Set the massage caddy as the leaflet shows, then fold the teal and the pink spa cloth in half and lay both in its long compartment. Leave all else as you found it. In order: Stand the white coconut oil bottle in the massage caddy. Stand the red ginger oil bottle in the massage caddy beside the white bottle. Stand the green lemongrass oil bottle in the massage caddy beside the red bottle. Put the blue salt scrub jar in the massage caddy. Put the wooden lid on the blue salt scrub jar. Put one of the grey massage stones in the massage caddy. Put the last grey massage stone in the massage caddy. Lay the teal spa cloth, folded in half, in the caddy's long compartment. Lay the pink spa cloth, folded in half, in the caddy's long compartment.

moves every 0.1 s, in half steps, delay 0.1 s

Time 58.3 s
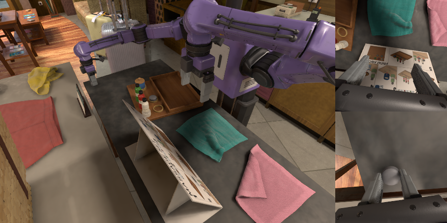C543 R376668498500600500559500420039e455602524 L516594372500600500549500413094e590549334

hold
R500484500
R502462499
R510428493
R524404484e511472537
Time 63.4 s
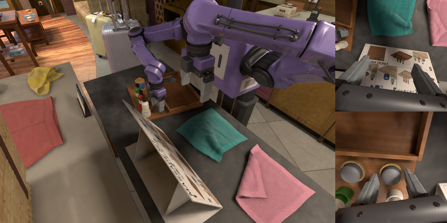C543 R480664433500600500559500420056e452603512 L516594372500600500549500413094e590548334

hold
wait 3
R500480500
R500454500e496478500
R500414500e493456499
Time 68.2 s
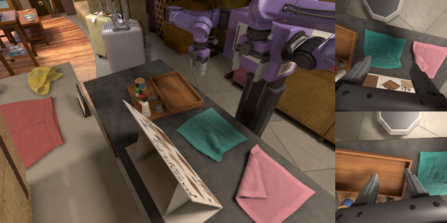C543 R531630460500600500566500425056e503584539 L565597400500600500557500418087e640550362

R494506454500454500500 L490544465500450500500
R494506454500454500500 L490544465500450500497
R494506454500454500500 L488544466500450500500
R494506454498454501503e501526455 L488544466500450500497e497514493
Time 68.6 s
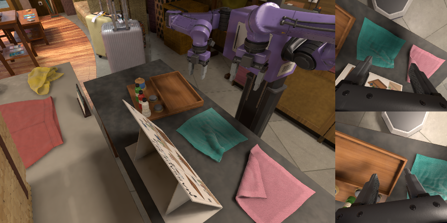C543 R530631453500600500583500444056e502587532 L563604394500600500577500436081e640553360

R494506454498454501500e504528456 L488544466498450501500e499520489
R494506454498454501500e504530458 L488544466498450501500
R492506455500454500500e506528457 L488544466498450501500
R494506454500454500500 L490544465500450500495
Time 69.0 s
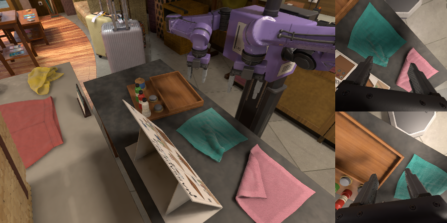C543 R528632446500600500594500466059e503591525 L562611389500600500591500460078e640556358

R494506454500454500500 L490544465500450500500
R494506454500454500500 L490544465500452500497
R494504454500454500500 L488544466500452500500
R494506454500454500500e513526456 L488544466500452500497
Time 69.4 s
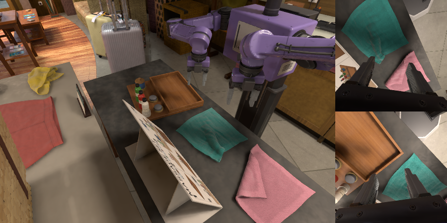C543 R527633439500600500600500491059e504594518 L560618383500600500599500486070e639559357

R494506454498454501500e514528456 L488544466498450501500
R494506454498454501500e515528457 L487544464498450501497
R494504454498454501500e517524457 L490544465498450501500
R494504454500454500500e519522456 L488544466501450502497
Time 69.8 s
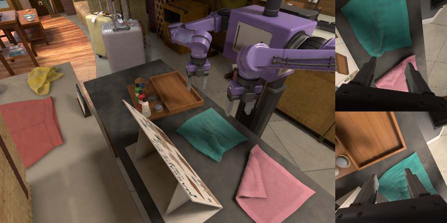C543 R526634432500600500599500513059e506598511 L558624379500600500600500509064e638562356

R494506454500454500500e521526457 L488544466501450502500
R493506457500456500500 L489542468500452500500
R494506463500462500500 L491536471500460500500
R496504473498472501500 L494528478500470500500
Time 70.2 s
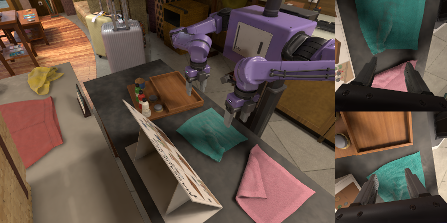C543 R525635424500600501592500540059e509601504 L556632372500600500592500539061e637565355

R499502483 L496516486498482501500
R499500494498492501500 L499508494498490501500
hold
hold
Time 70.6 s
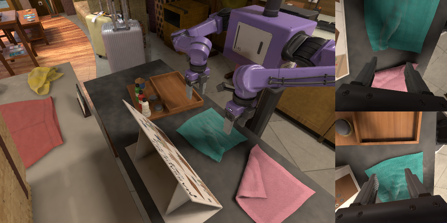C543 R525635421500600500586500551059e511603501 L555635370500600500586500551061e636566354

hold
R500500500
L501502502500500500497
R501506497 L502516508
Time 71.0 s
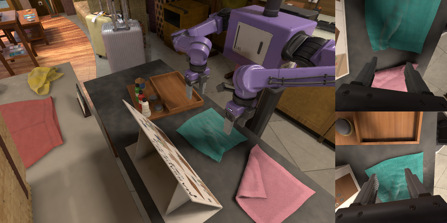C543 R524635421500600500586500552059e511603501 L555636370500600500586500552059e636566354

R503516496 L503536516500500500493
R506534490 L507568530
R509550487e515538490 L511598541500500500493
R512566483e521550488 L513618551
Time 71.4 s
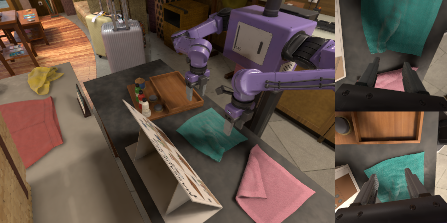C543 R525638420500600500586500551059e511604500 L556642372500600499586500552044e635567354

R514576482e525558488 L513626551
R515582480e528558489 L510620540
R515584480e530556488 L506606526
R514584482e529552491 L501580511
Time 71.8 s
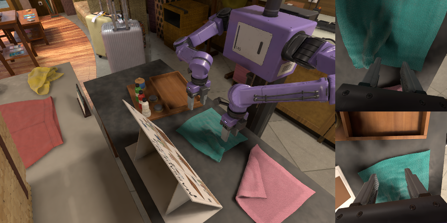C543 R527648417500600500586500551059e515612498 L557659379500600499586500552044e630572352

R513582485e528548493 L496554502
R508578489e526544499 L487528491
R504570494e521538501 L476512487
R502558499e515530504 L470502483
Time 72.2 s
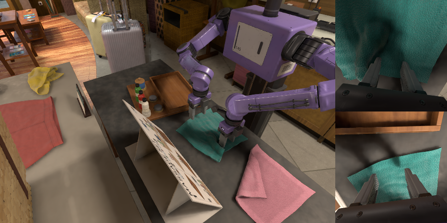C543 R529663414500600500586500551059e519620497 L557670379500600499586500552044e626576352

R500546500e512524506 L469502481
R500532500 L475504485
R500524500 L484510490
hold
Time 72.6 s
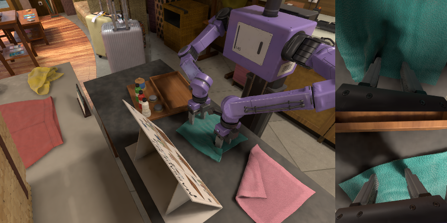C543 R529670414500600500586500552059e522624497 L552670377500600500586500552044e622576353

R500508500500500500490 L496506497500500500490
R500506500500500500490
R500506500502500499490 L497506499500500500490
R500506500502500499490 L499506498500500500490
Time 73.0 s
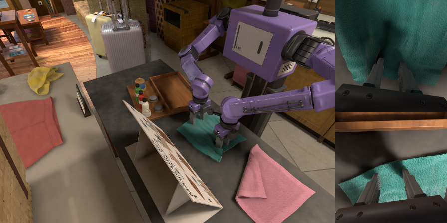C543 R529671414500600500586500552040e522625498 L552671377500600500586500552025e621576353

R497506499500500500490 L499506498500500500490
R497506499500500500490 L499506498500500500490
R497506499500500500490 L499506498500500500492
R498506501502500499490 L499506498500500500492
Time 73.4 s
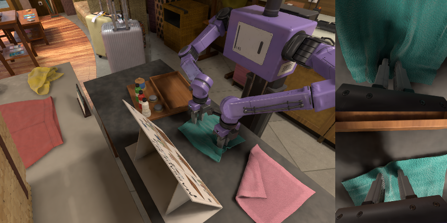C543 R529671414500600500586500552030e522625497 L552671377500600500586500552015e621576353

R498506501502500499490
R498506501500500500490
R500506500500500500494
R500506500500500500494
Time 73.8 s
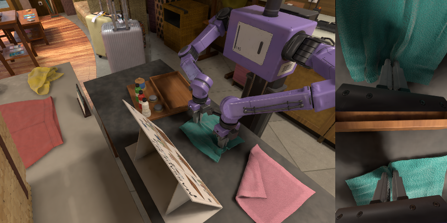C543 R529671414499600500586501552005e522624497 L552671377500600500586500552006e621576353

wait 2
R500490500 L499490498
R500474500502500499490e495490498 L499474498
R501450502e489478496 L499450498
R501426502e483464492 L500426500501500502495
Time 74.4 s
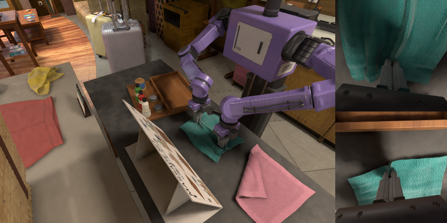C543 R529670414500600500586500552004e521624497 L552670376500600500586500552006e622575353

R501400502e478448491 L501400502
R500382500e473432486 L501382502
R500370500e473422486 L501370502
R500366500e475414485 L501368502501500497500
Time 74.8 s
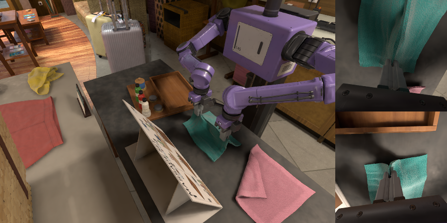C543 R529656414500600500586500551004e518617496 L551656376499600500586501551004e627571353

R500364504e477408489 L500366504
R498368514 L497368512
R491384542500502500500 L488384541499502498500
R483406577499504498500 L477406573499504498500
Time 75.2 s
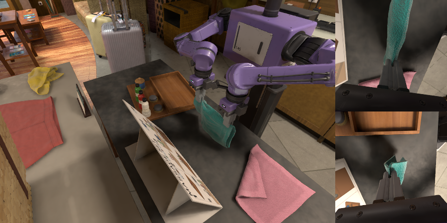C543 R529635415500600500586500552004e514603494 L551635377500600500586500551004e631564355

R475440611499506498500e449456597 L466440607499506498500
R469470634501508497500e449480626 L460468630500508500500
R466490647502508499500e457496638 L456490640502508499500
R465500651502508499500e466498649 L455498643503508501500
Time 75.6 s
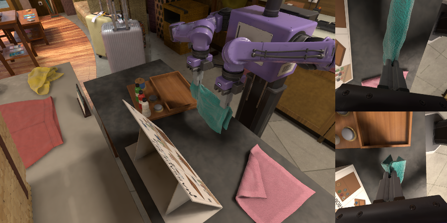C543 R526623429500600499587501549004e507594507 L547623390500600499587500549004e624556359

R467502651503508501500e479500647 L457502642503508501500
R468502652503510501500e490500657 L456502645503508501500
R468502652503510501500e504502658 L457502647502510499500
R466504653502510499500e518502660 L455502648501510502500
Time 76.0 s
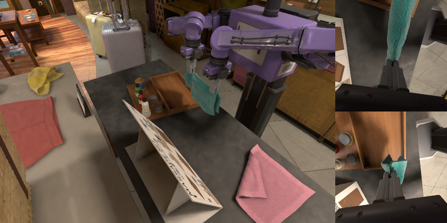C543 R521622452500600499589501546004e503594530 L541623412500600499589500546004e608552366

R466502653502508499500e532500657 L455502648501510502500
R466504653502508499500e549496658 L456502645501510502500
R467502651503510501500e564484662 L456502645503510501500
R468502648503510501500 L456500640503508501500
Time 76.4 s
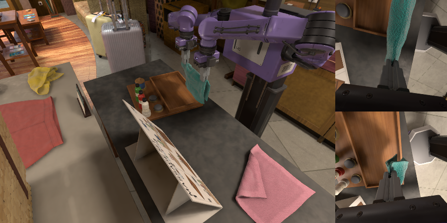C543 R515623476500600499591500542004e507595555 L534623435500600499591500541004e592551378

R473502626 L463502622503508501500
R480502598502506499500 L471500593
R488502559 L483502557
hold
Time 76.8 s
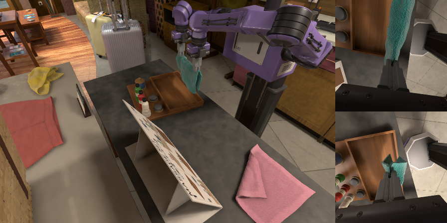C543 R511623496500600499593500538004e518591577 L528623455500600499593500538004e580551392

R497500508
L498500501500502500500
hold
R499500503500502500500
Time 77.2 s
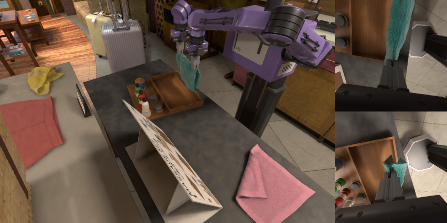C543 R510623500500600500593500537004e521591580 L527623459500600500593500538004e578552394

L500500500500502500500
hold
hold
hold
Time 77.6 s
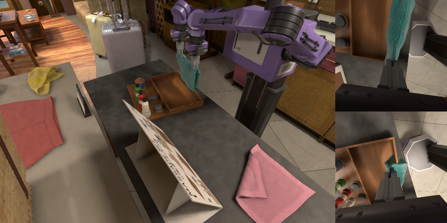C543 R510623500500600500593500537004e521590580 L527623459500600500593500537004e578552395

hold
hold
hold
hold
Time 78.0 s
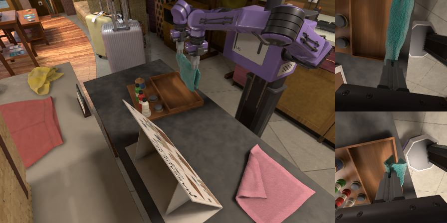C543 R510623500500600500593500537004e521590580 L527623459500600500593500537004e578552394

R502518499 L500518500
R500538500 L500538500
R500562500 L500564500
R497578499 L498578501
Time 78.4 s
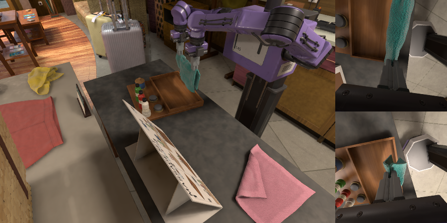C543 R510625500500600500593500537004e521591580 L527625459500600500593500537004e578553394

R488582494 L489582496
R478578491 L478578491
R462568485 L462568485
R450560479e485532478 L450560479
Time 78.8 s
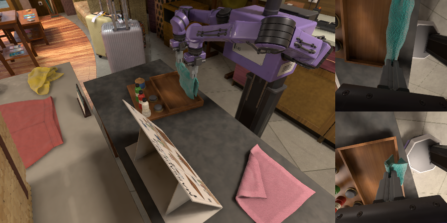C543 R509637499501600500593499537004e522594581 L525637458500600500593500537004e574559395

R443554478e483534473 L445556477
R442554476 L442554476
R442554476 L444554476
R445556477 L447556477
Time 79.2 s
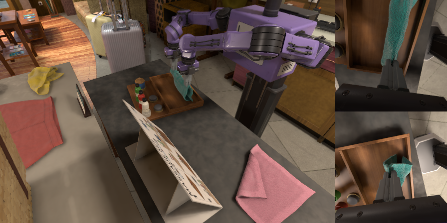C543 R501646496501600500593499537004e520599577 L517646455500600500593500537004e571565396

R448558478 L448558478
R450558479 L450560479
R456556481 L454554482
R462546485 L462546485
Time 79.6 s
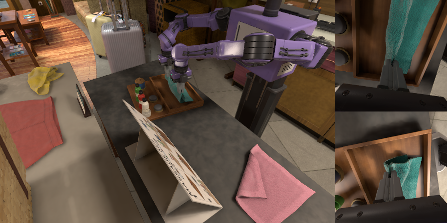C543 R492655493501600500593499537004e517603573 L509655452500600500593500537004e567572399

R475530490e496520486 L475532490
Re498514492
R496506497 L496506497
hold
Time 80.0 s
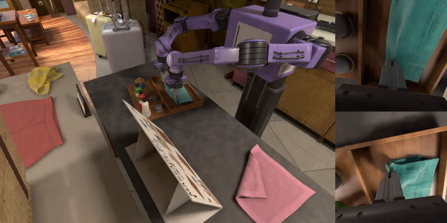C543 R487661491501600500593499537004e516607570 L504661450500600500593500537004e566577401

hold
R497500499500500500516 L497500499500500500516
R494500496500500500526 L494500496500500500526
R487496495 L487496495
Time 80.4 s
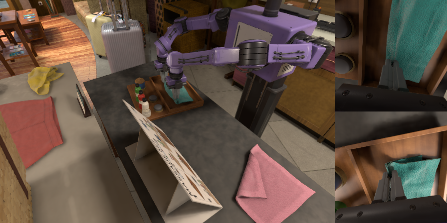C543 R487662491500600500593500537007e516607570 L503662450500600500593500537004e566577401

R480492492 L480492492
R475484490 L475486490
R472480487 L473480489
R478482491 L480484490
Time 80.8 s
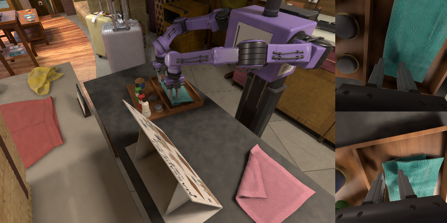C543 R485661490500600500593500537030e515607568 L501661449500600500593500537030e565578403

R488490494500500500503 L487488495500500500503
hold
hold
L500500500
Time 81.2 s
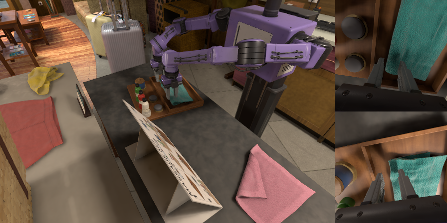C543 R482659489500600500593500537033e514607566 L498659448500600500593500537033e565578404

hold
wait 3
R516500510500500500495
R535500519500500500484
R563502534e528488549
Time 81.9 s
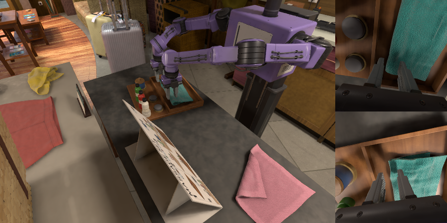C543 R482659489500600500593500537028e514607566 L498659448500600500593500537033e565578404

R580504544500500500497e535482559
R574518540e534488553
R558532530e527494538
R535540517
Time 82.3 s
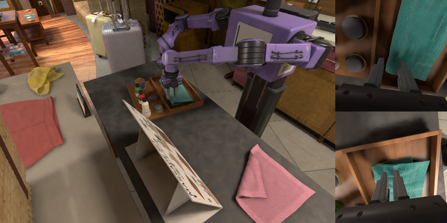C543 R493659495500600500593500537014e519604574 L498659448500600500593500537033e565578404

R517536508
R505524502
hold
hold
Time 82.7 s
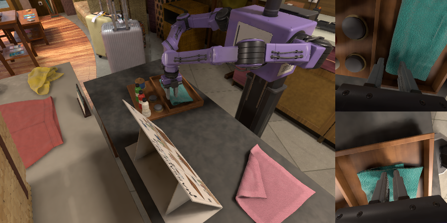C543 R497665497500600500593500537014e521605577 L498659447500600500593500537033e565578404

hold
hold
R490502498
R480502496
R468502493
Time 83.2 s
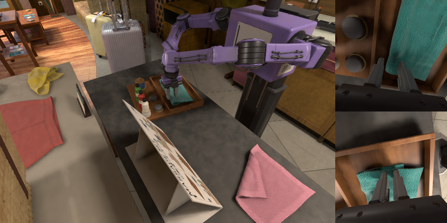C543 R497665497500600500593500537014e521605577 L498659448500600500593500537033e565578404

R463502491
R461502492
R463502493
R473502495
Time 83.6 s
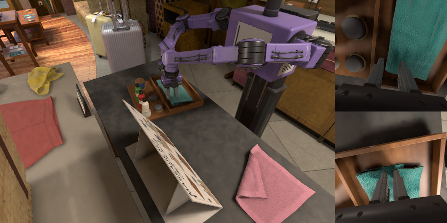C543 R492665496501600500593499537014e519606575 L498659448500600500593500537033e565578404

hold
hold
R496502500
hold
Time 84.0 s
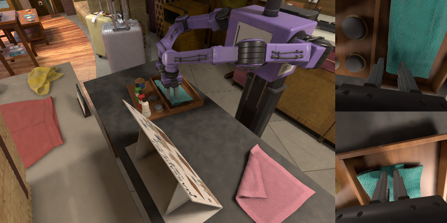C543 R489665495501600500593500537014e518606573 L498659448500600500593500537033e565578404

hold
R498488501
R504476503501502502516
R522472509498502505500e512488521
R544478519497500508533
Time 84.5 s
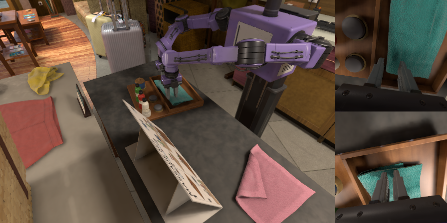C543 R489664495500600500593500537028e518605573 L498659448500600500593500537033e565578404

R565486529496500511500
R573496532494500512503
R557510526
R536522516498500505500
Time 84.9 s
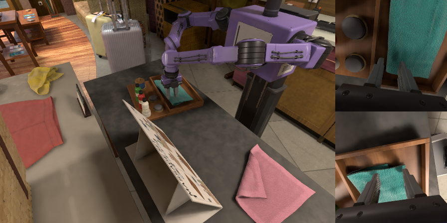C543 R498661499494600498593506536050e523602580 L498659448500600500593500537033e565578404

R517528508499500503500
R505526502
R502518499
R500510500500500500488
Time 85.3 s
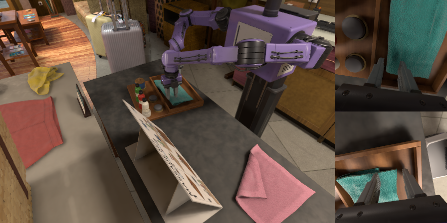C543 R501665501492600497593508536050e525600583 L498659448500600500593500537033e565578404

hold
R500502500500500500490
R500502500500500500490
R500502500500500500490
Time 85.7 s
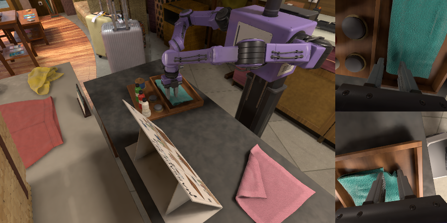C543 R501666500492600497593509536028e525600583 L498659448500600500593500537033e565578404

R500500500500500500490
R502500499499500498491
R502502499499500498491
R500502500500500500495
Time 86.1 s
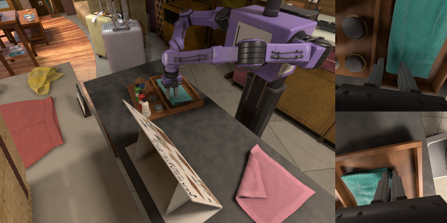C543 R501666500492600497593509536009e525600583 L498659448500600500593500537033e565578404

hold
hold
hold
R496490497
R491478495499500503490
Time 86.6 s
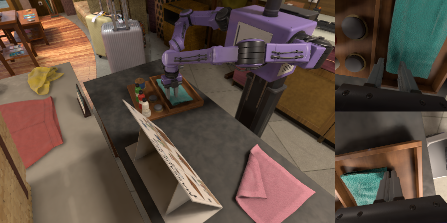C543 R501666500492600497593509536003e525600583 L498659448500600500593500537033e565578404

R483470488494500512500
R477466484492500521500
R471468481489500527500
R468470480490500529500
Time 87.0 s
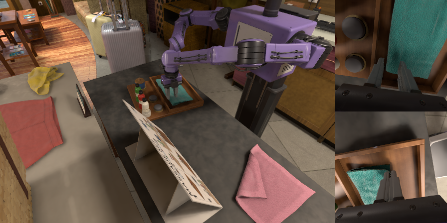C543 R500663499489599495592512536002e525599583 L498659448500600500593500537033e565578404

R460476477490500525500
R453480476492500520500e494512492
R449486476492500517500
R452490478495500513500
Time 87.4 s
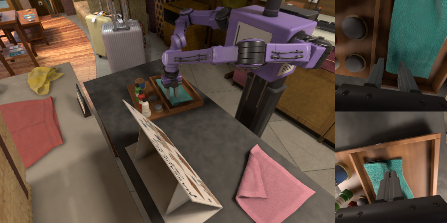C543 R493658496474596490589528535002e525599583 L498659448500600500593500537033e565578404

R466494485
R482496491498500505500
hold
hold
